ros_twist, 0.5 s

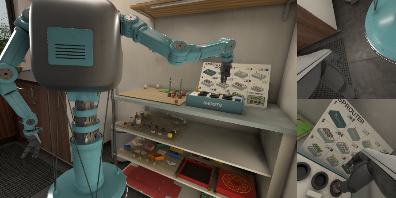R 60 -807 918, 0 -1 -100, 69 -72 0, 27, tips 16 17 125, 15 76 126, 6 43 74. L 28 340 444, -54 17 -83, -84 -1 54, 96, tips 15 12 123, 21 -106 124, 4 -106 125. Base. Camera -840 -263 1007, 97 -10 -23, -9 -100 4

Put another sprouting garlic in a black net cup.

right_twist: {linear: {x: 0.176, y: 0.152, z: -0.022}, angular: {x: 0.01, y: -0.01, z: 0.17}}
right_gripper: {position: 0.027}
right_thumb: {thumb_x: 0.000, thumb_y: 0.000, thumb_z: 0.000}
right_index: {index_x: 0.000, index_y: 0.000, index_z: 0.000}
right_middle: {middle_x: 0.000, middle_y: 0.000, middle_z: 0.000}
left_twist: {linear: {x: 0.000, y: 0.000, z: 0.000}, angular: {x: 0.00, y: 0.00, z: 0.00}}
left_gripper: {position: 0.096}
left_thumb: {thumb_x: 0.000, thumb_y: 0.000, thumb_z: 0.000}
left_index: {index_x: 0.000, index_y: 0.000, index_z: 0.000}
left_middle: {middle_x: 0.000, middle_y: 0.000, middle_z: 0.000}
cmd_vel: {linear: {x: 0.000, y: 0.000}, angular: {z: 0.000}}
